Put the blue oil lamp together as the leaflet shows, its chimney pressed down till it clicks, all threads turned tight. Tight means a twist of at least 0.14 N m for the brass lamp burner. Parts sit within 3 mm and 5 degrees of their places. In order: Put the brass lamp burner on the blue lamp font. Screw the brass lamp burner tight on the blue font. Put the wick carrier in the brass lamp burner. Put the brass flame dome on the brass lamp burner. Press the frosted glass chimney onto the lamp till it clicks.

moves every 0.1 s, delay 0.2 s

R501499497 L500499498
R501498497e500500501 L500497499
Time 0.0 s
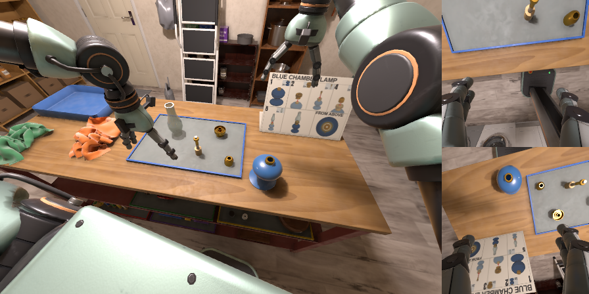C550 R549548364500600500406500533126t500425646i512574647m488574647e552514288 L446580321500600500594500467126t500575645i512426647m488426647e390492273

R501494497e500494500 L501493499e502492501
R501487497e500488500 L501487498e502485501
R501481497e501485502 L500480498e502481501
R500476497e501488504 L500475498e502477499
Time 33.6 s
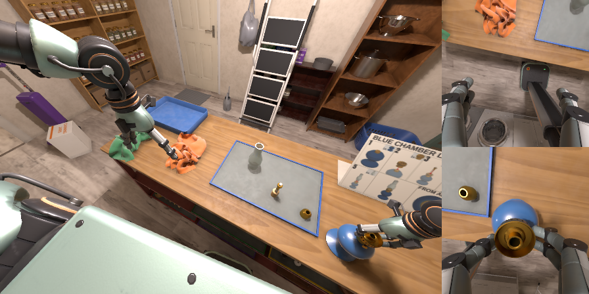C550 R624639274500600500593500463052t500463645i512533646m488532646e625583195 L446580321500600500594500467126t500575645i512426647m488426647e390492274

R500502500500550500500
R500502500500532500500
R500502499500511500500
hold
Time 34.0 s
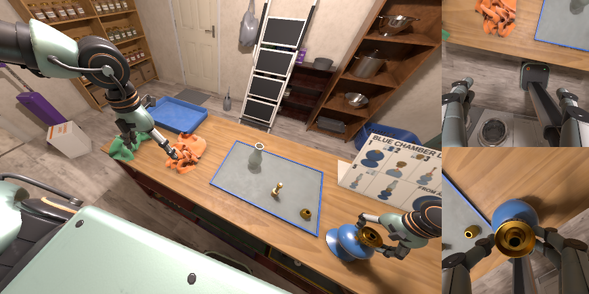C550 R623640274500600500538500407052t500464645i512533646m488532646e625584195 L446580321500600500594500467126t500575645i512426647m488426647e390492274

hold
R500500500t500521495i500484497m500485497
R501498500500498500500t500507499i500495499m500495499
R501498500500493500500t500499500i500501500m500501500
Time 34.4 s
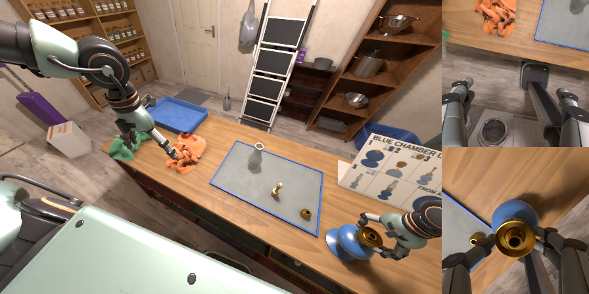C550 R623640274500600500528500404052t500464645i512533646m488532646e625583195 L446580321500600500594500467126t500575645i512426647m488426647e390492274

R500498500500486499500t500498500i500502500m500502500
R500498499500470499500t500497500i500502500m500502500
R501498499500454500500t500496500i500503500m500503500
R501499499500447500500
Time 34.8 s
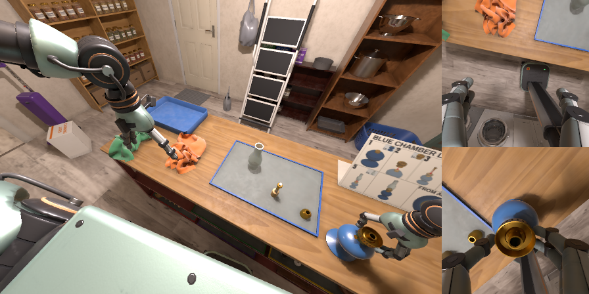C550 R623639274500600500538500407056t500462645i512536646m488535646e625584195 L446580321500600500594500467126t500575645i512426647m488426647e390492274

R500499499500447500500t500499500i500503500m500503500
R500499499500446500500m500503500
R500499500500445500500i500502500
R500499500500446500500
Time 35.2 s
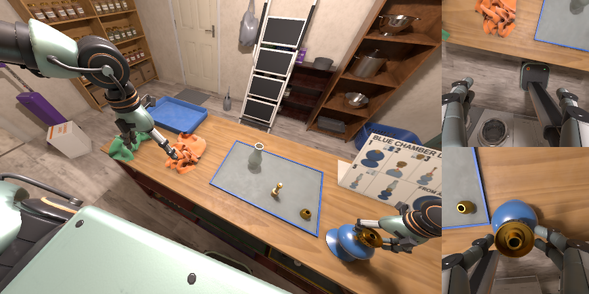C550 R624639274500600500591500458062t500458645i512538646m488538646e625583195 L446580321500600500594500467126t500575645i512426647m488426647e390492273

R499499499500447500500
R499500499500446500500
R500500500500446500500
R500499500500446500500
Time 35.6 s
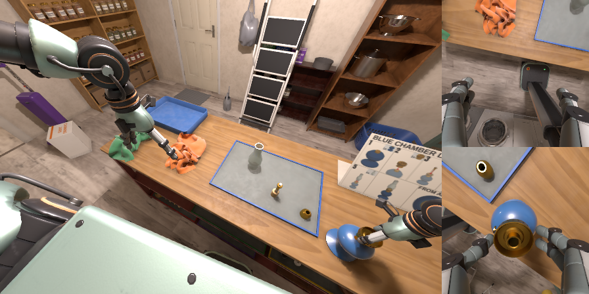C550 R624639275500600500593500538064t500459645i512540646m488539646e625583195 L446580321500600500594500467126t500575645i512426647m488426647e390492273

R499499499500446500500
R499499499500446500500
R499499500500450500500
R499499500500470500500
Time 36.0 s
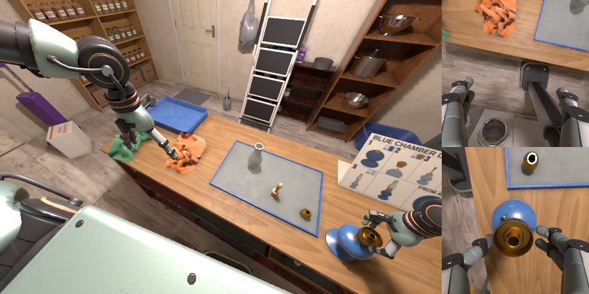C550 R624639275500600500545500590064t500458645i512540646m488540646e625584195 L446580321500600500594500467126t500575645i512426647m488426647e390492274

R499499499500489500500
hold
hold
R500499499500500500500
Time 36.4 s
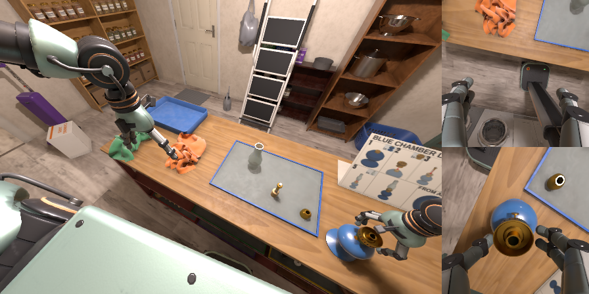C550 R624639275500600500488500599064t500459645i512540646m488540646e624585195 L446580321500600500594500467126t500575645i512426647m488426647e390492274

hold
R499499499t500505500i500495500m500495500
R498499498
R498499497500501500500t500500501i500495500
R499499498500502500500t500499500i500495500m500495500
R499499499500506500500i500495500
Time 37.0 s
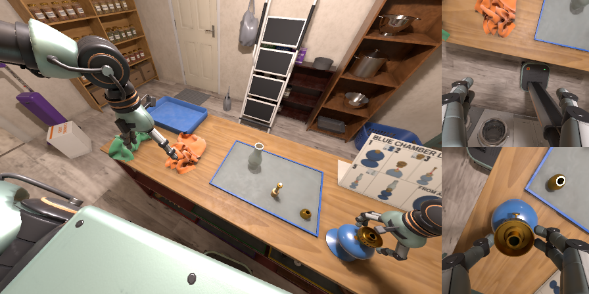C550 R623639275500600500488500599058t500461645i512536646m488536646e625584195 L446580321500600500594500467126t500575645i512426647m488426647e389492274

R499500499500512500500i500501500m500496500
R500500499500522500500t500506500i500496500
R501501498500532500500t500520497i500487498m500487498
R500503498500537500500t500531491i500477494m500478494
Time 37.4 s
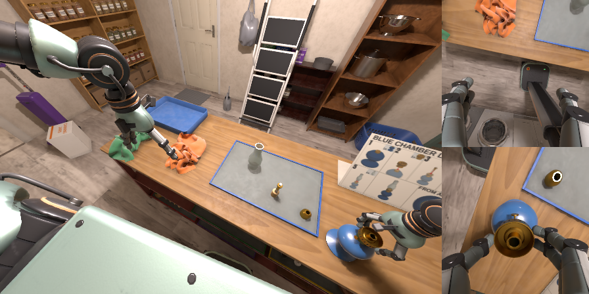C550 R623639275500600500497500600057t500459645i512534646m488533646e625584195 L446580321500600500594500467126t500575645i512426647m488426647e390492273

R500503498500538500500t500533489i500475493m500475493
R500503498500539500500t500533489i500473492m500473492
R500503498500540500500
R500503498500539500500
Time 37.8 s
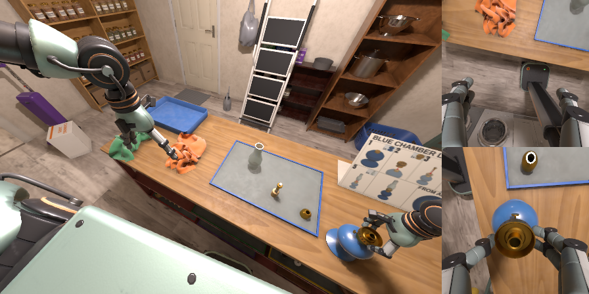C550 R624640275500600500555500584052t500464645i512533646m488532646e625584195 L446580321500600500594500467126t500575645i512426647m488426647e390492274

R500503498500539500500
R500503498500539500500
R500503498500532501500
R500503498500521501500
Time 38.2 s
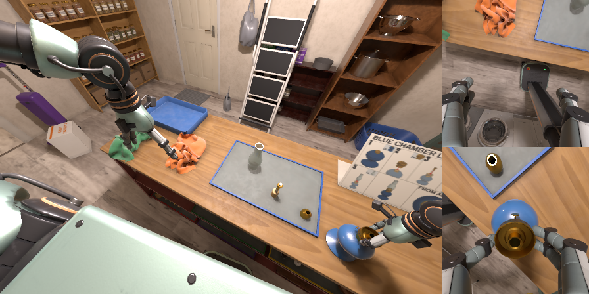C550 R624640274501600500592499538052t500464645i512533646m488532646e625584195 L446580321500600500594500467126t500575645i512426647m488426647e390492274

R500503498500516500500
R500503498500514500500
R500503498500515500500
R500503498500515500500
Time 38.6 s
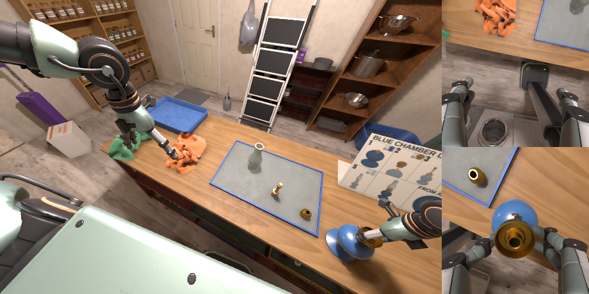C550 R624640274500600500600499506052t500464645i512533646m488532646e625583195 L446580321500600500594500467126t500575645i512426647m488426647e390492274

R500503498500514501500
R500503498500514501500
R499503498500514500500
R499503498500515500500
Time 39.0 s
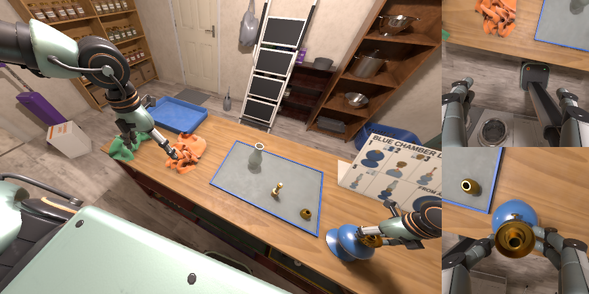C550 R624640274500600500599500485052t500464645i512533646m488532646e625583195 L446580321500600500594500467126t500575645i512426647m488426647e390492274

R500503498500512501500
R500503498500508501500
R499503498500506500500
R499503498499505500500
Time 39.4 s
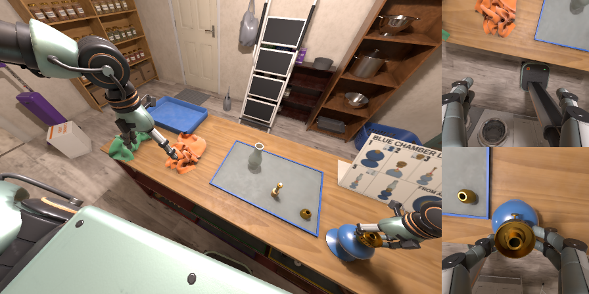C550 R624640274500600500594500467052t500464645i512533646m488532646e625583195 L446580321500600500594500467126t500575645i512426647m488426647e390492274

R500503498499505501500
R500499499500499500500
hold
hold
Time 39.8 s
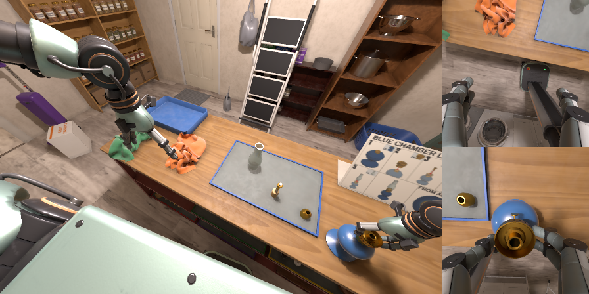C550 R624640274500600500592500461052t500464645i512533646m488532646e625584195 L446580321500600500594500467126t500575645i512426647m488426647e390492274

hold
R500500499
Rt500525493i500479495m500479495
R500499499t500509499i500493499m500493499
R499498499t500499500i500501500m500501500
R499497499t500498500i500502500m500502500
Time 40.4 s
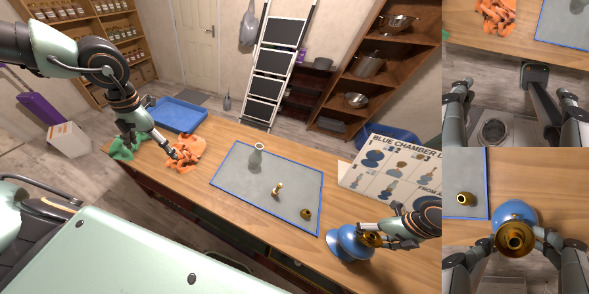C550 R624640274501600500593499463052t500463645i512533646m488532646e625583195 L446580321500600500594500467126t500575645i512426647m488426647e390492274

R499495499t500497500i500503500m500503500
R499488499t500497500i500503500m500503500
R498483501501500500500i500503500m500503500
R495481511506499499500t500499500i500503500m500504500
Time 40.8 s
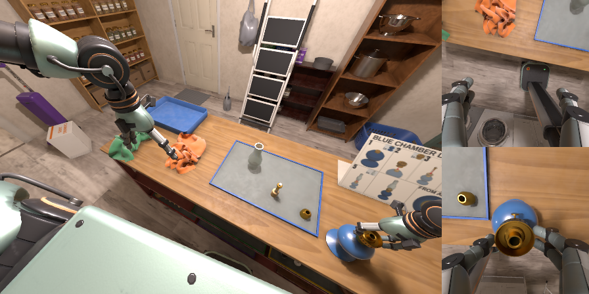C550 R623639274500600500593499463058t500460645i512535646m488535646e625582195 L446580321500600500594500467126t500575645i512426647m488426647e389492273

R492482522510497497500i500503500
R489485530513497497500
R487489535516497498500
R486493539518497498500
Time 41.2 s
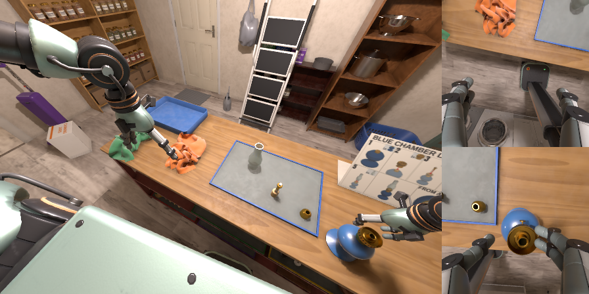C550 R621631281503599510594501466063t500459645i512539646m488539646e627579196 L446580321500600500594500467126t500575645i512426647m488426647e390492274

R486497539518498497500
R485501540517499497500
R484504544518499497500
R484507545517499498500
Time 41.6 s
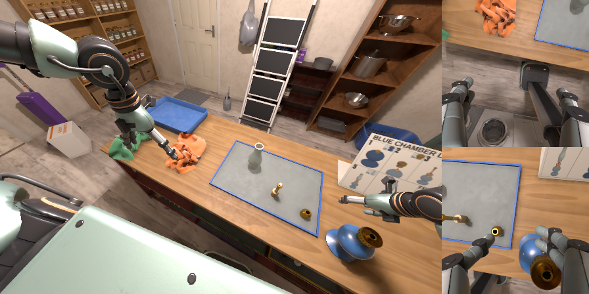C550 R615628299506593535595506470064t500459645i512540646m488539646e620595202 L446580321500600500594500467126t500575645i512426647m488426647e390492274

R484510545515500497500
R484511545512501496500
R483513545511500496500
R484512545509500495500
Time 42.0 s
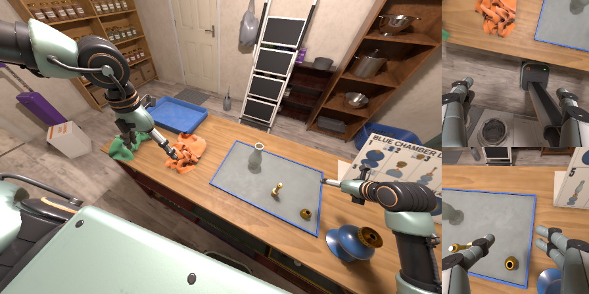C550 R609632320508582556596509473064t500459645i512540646m488539646e599616214 L446580321500600500594500467126t500575645i512426647m488426647e390492273

R484513545507500495500
R485511542505499494500
R487509538504499494500
R490506530503499495500
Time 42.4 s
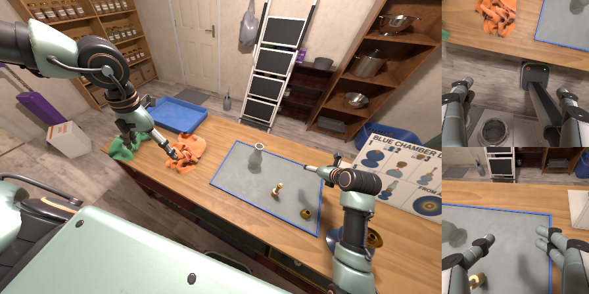C550 R602637340513574565596506474064t500459645i512540646m488539646e575626231 L446580321500600500594500467126t500575645i512426647m488426647e390492273

R493503520502499496500
R497502509
hold
hold
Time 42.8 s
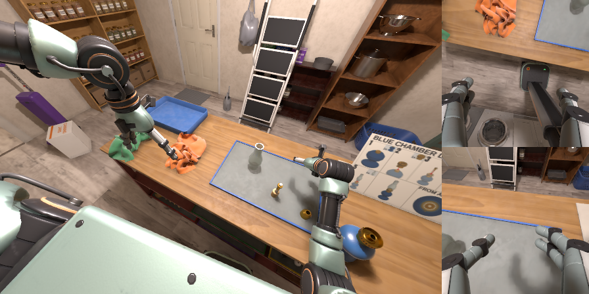C550 R598639353517571568597500476064t500459645i512540646m488539646e563625241 L446580321500600500594500467126t500575645i512426647m488426647e390492273

hold
hold
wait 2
R501500499
hold
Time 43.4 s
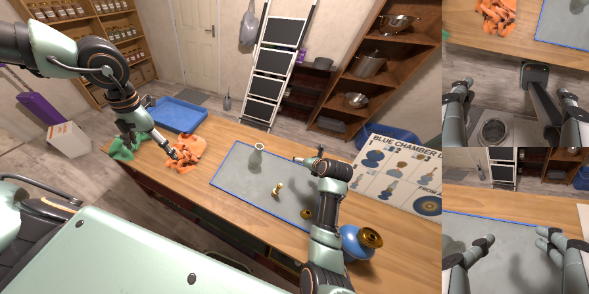C550 R598640353517571568597500476064t500459645i512540646m488539646e563625242 L446580321500600500594500467126t500575645i512426647m488426647e390492273

R501499498
hold
hold
B498503499
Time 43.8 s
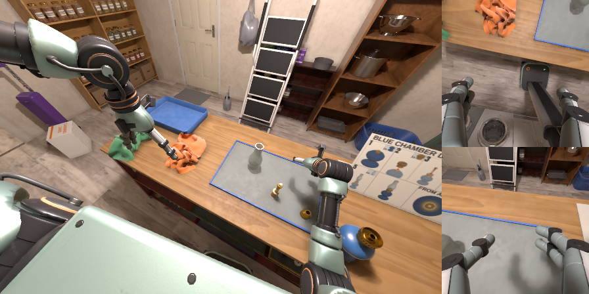C550 R598640353517571568597500476064t500459645i512540646m488539646e563625242 L446580321500600500594500467126t500575645i512426647m488426647e390492273

B492510495
B484521490
B476531486
B470540482
B466546479
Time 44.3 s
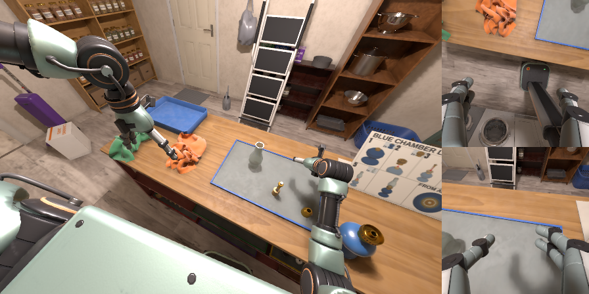C550 R597641352517571568597500476064t500459645i512540646m488539646e561625241 L446580320499600500594501467126t500575645i512426647m488426647e387492272

R497498500 B464549477
B465548478
B466546479
B471540481
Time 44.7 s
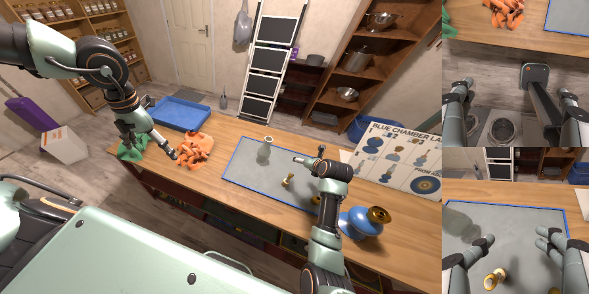C550 R598640352517571568597500476064t500459645i512540646m488539646e560625240 L446580320500600500594500467126t500575645i512426647m488426647e387492273

B476533484
B483522489
B491511495
hold
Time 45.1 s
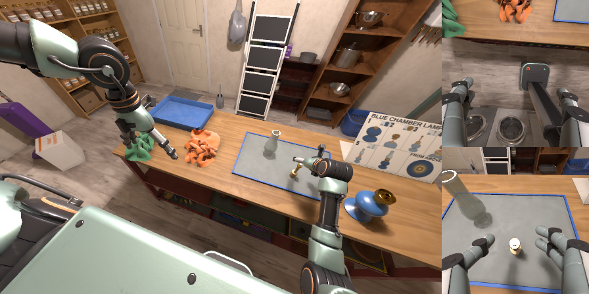C550 R599640353518571568597500476064t500459645i512540646m488539646e565625242 L447580321500600500594500467126t500575645i512426647m488426647e391492274

hold
hold
hold
hold
